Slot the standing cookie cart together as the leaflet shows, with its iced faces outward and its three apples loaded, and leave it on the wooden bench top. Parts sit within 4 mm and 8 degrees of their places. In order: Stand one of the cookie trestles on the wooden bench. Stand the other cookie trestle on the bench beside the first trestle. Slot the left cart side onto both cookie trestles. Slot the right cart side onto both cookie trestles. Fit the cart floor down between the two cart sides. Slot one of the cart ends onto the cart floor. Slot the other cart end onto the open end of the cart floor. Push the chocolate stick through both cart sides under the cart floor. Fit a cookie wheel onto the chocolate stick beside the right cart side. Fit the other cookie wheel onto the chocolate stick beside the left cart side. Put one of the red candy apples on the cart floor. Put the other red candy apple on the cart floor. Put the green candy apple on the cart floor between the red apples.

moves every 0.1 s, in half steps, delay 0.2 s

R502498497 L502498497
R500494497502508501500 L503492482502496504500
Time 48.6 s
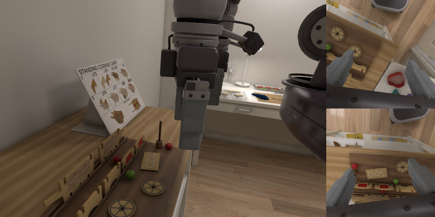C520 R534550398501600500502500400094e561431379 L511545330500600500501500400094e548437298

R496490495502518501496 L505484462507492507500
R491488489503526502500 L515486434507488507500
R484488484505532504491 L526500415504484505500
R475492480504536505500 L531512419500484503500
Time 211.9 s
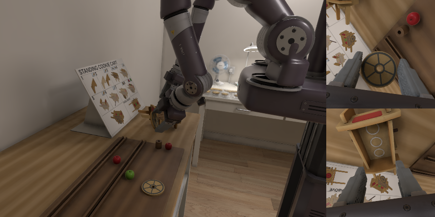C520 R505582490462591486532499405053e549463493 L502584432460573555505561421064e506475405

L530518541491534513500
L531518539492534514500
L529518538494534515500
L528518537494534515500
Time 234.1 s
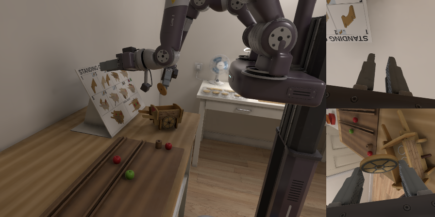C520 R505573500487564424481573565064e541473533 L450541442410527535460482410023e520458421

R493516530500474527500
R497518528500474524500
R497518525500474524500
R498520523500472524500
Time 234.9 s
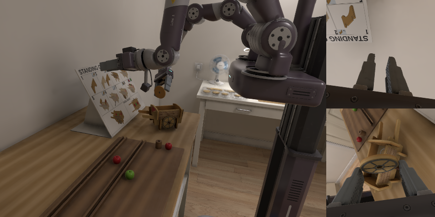C520 R502581511496560420431557546064e538488542 L450541442410527535460482410023e520458421

R501524508501472523500
R503526507499470522500
R502528504499470522500
R500528503499470522500
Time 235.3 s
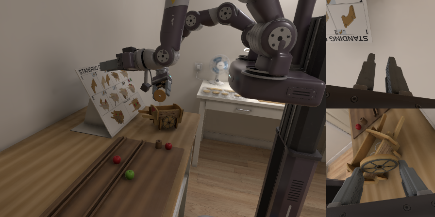C520 R502587514504559419414543528064e536496543 L450541442410527535460482410023e520458421

R502528501499470522500
R503528500499470522500
R501528498499470522500
R501530496500468520500
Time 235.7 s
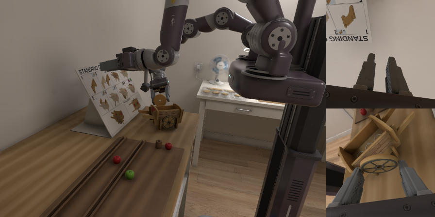C520 R502594514514560421404527503064e534505542 L450541442410527535460482410023e520458421

R499530494500468520500
R496530495499470522500
R496530495499470522500
R497532493502470521500
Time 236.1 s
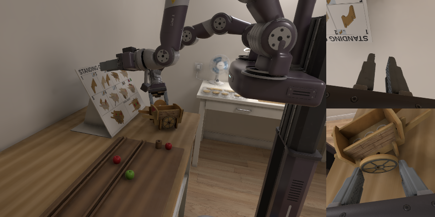C520 R501600513522561424402514483064e532514540 L450541442410527535460482410023e520458421

R497526493502476518500
R499518494501482513500
R500508497500490507500
hold
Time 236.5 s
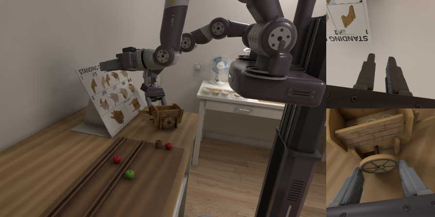C520 R500606512528565429406501465064e531520537 L450541442410527535460482410023e520458421

hold
R505500494
R509502487
R512502484498500499500
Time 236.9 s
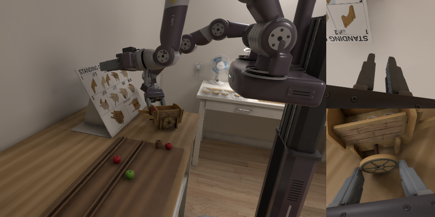C520 R501607512528565430407500463064e531521536 L450541442410527535460482410023e520458421

R512502484
R507500490
hold
R503498500
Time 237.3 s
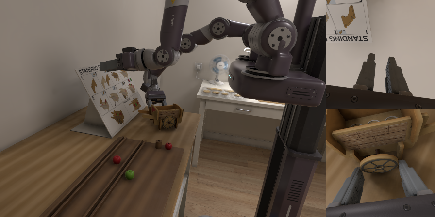C520 R502608509528565429407500463064e531520535 L450541442410527535460482410023e520458421

R503498500500498500500
hold
hold
R504500498
R505500494
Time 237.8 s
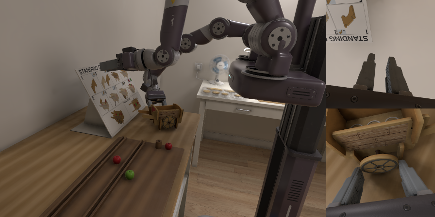C520 R502608509529565429407500462064e531520535 L450541442410527535460482410023e520458421

R505498494
R505498494
R506498492
R506498492
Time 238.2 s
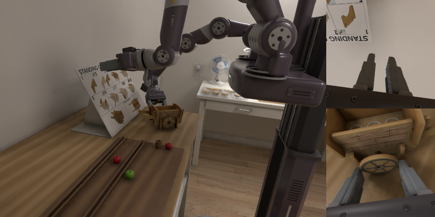C520 R503608507529565429407500463064e530520534 L450541442410527535460482410023e520458421

R505498494
R505498494
R504498495
hold
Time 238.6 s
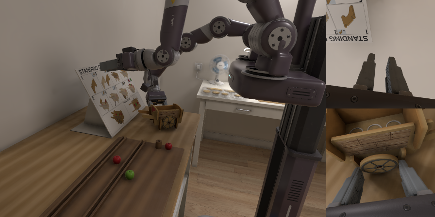C520 R503608506529565429407500462064e530519533 L450541442410527535460482410023e520458421

hold
R503498500500500500511
hold
hold
hold
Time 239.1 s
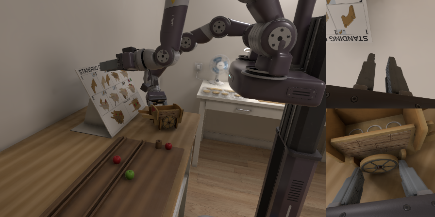C520 R503608506529565429407500462075e530518533 L450541442410527535460482410023e520458421

R502498501
R497498510
R495498521
R496498516
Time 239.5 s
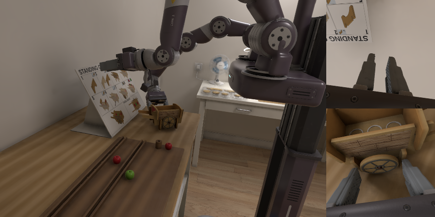C520 R503608507529565429407501462075e530519534 L450541442410527535460482410023e520458421

hold
hold
R503498500500500500496
hold
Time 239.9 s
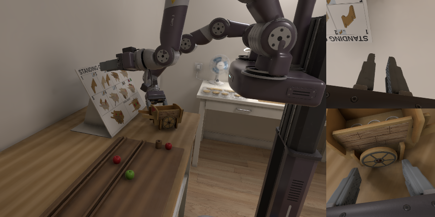C520 R502608509529565429407501462075e531520535 L450541442410527535460482410023e520458421

R502498501500500500496
hold
R503498500500502500496
hold
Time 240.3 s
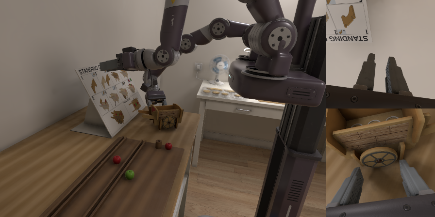C520 R502608509529564429407501462066e531520535 L450541442410527535460482410023e520458421

R503498500499500502496
hold
R503498500500500500496
hold
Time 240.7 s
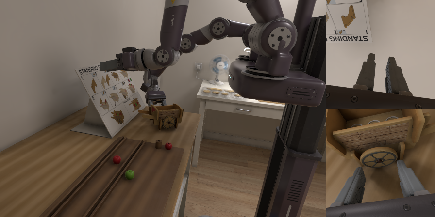C520 R502608509529564429407500463058e531520535 L450541442410527535460482410023e520458421

R501498498500500500496
hold
R503498500500500500496
hold
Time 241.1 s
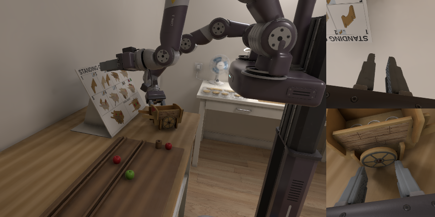C520 R502608509529564429407500463050e531520535 L450541442410527535460482410023e520458421

R502498501500500500496
hold
R503498500500500500496
hold
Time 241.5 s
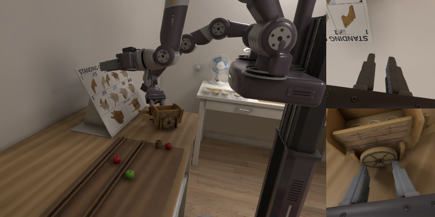C520 R502608509529564429407501463042e531521535 L450541442410527535460482410023e520458421

R501498498502500501496
hold
R503498500500500500496
hold
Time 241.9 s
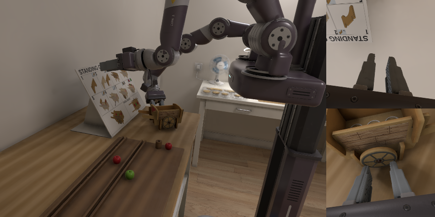C520 R502608509529565429407500463034e531520535 L450541442410527535460482410023e520458421

R503498500500500500496
hold
R503498500500500500496
hold
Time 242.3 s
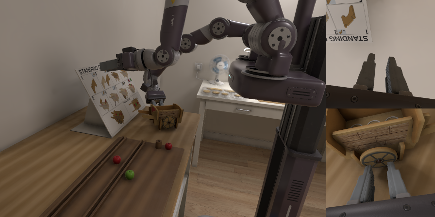C520 R502608509529565429407501463022e531520535 L450541442410527535460482410023e520458421

hold
R504500495
R507502490
R508502489
R507500490
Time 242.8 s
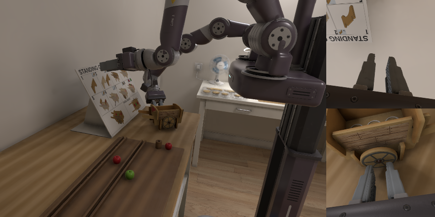C520 R503608508529565429407501463022e531520534 L450541442410527535460482410023e520458421

R504498491
R504496491
R506496492
R505498494
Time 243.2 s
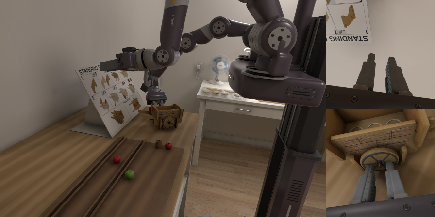C520 R504608506529565429407501463022e530519533 L450541442410527535460482410023e520458421

R504498495
hold
hold
hold
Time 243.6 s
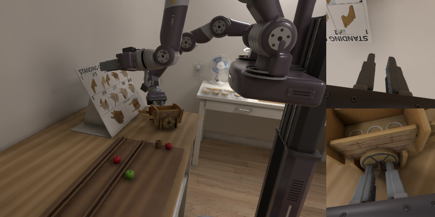C520 R504608505529565429407501463022e530518533 L450541442410527535460482410023e520458421

R496492519 L508484499497496490503
R490482537 L517472497494490478511
R495464541 L531486498494488471500
R503446537499500502510 L543514499495490467507
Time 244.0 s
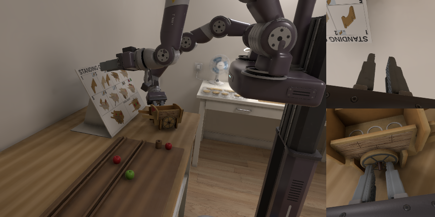C520 R503607507529565429407501463022e531518535 L451539441411532532461482410033e525452422

R508436533 L548538495494492464500
R513434529500498500515 L552552493495492462505
R520434527 L557562492495492462500
R523436526501500498512 L562566493495494462500
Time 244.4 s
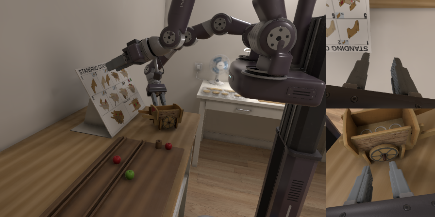C520 R503596515528565429407500463046e532507539 L460544441420554524464487408046e531446424

R524442525 L568570495494494461500
R522452521 L568572495492494463500
R513470512 L569574493494494464500
L570574491495494462503
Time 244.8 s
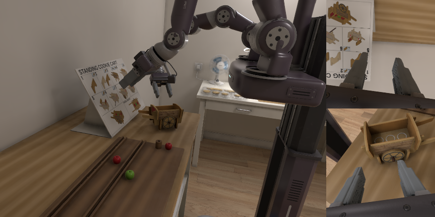C520 R508583521528565429407500463060e535495542 L473558439437576517466493406046e529448426

L570572491492494463500
L571572490492494463500
L574572489492496463500
L574572489492496463500
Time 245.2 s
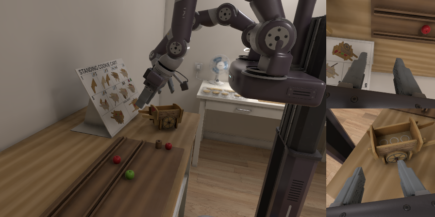C520 R508581522529565429407500463060e535494542 L490577437463592510470498405049e523454429

L571572490492494463500
L567570489491494464500
L559562490492494470500
L545548493495496477500
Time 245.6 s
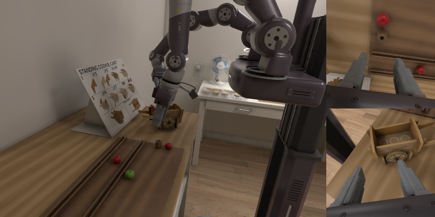C520 R509581522529565429407500463060e535494542 L503591435486599504473500404049e516465432

L527526497497498488500
hold
L503498500500500500500
hold
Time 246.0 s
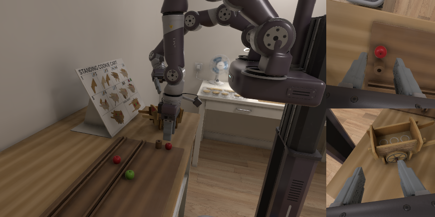C520 R508581522529565429407501463060e535494542 L511600434500600500475500403049e513472434

hold
hold
hold
R501498498 L500498497
hold
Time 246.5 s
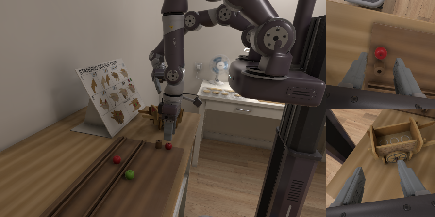C520 R508581522529565429407501463060e535494542 L511599434500600500475500403049e513472434

hold
hold
L503518500500500500497
L503536500500498500500
L501538498500498500497
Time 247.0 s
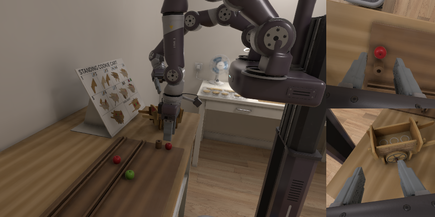C520 R508581522529565429407500463060e535494542 L511600434500600500475500403048e512473433

L501530498
L503528500500500500497
L503524500
L503514500500500500497
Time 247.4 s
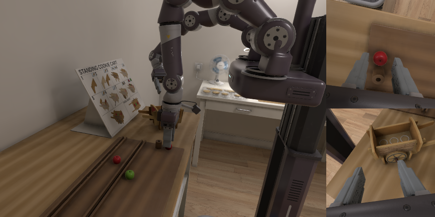C520 R508581522529565429407500463060e535494542 L511608434501600500476500403039e509481434

hold
hold
L501498498502500501497
hold
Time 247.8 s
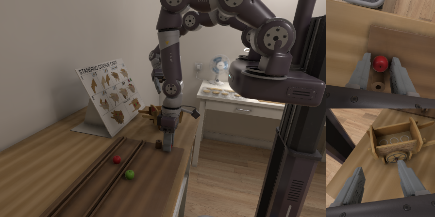C520 R508581522529565429407500463060e535494542 L511611434501600500476500403037e508483434

L501498498500500500497
hold
L503498500499500502497
hold
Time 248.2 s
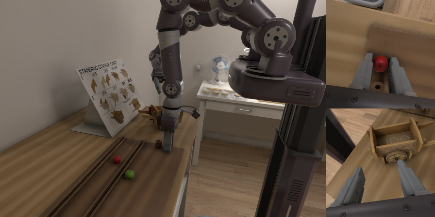C520 R508581522529565429407500463060e535494542 L511611434501600500476500403031e508483434

L503498500500500500497
hold
L500500500500500500497
hold
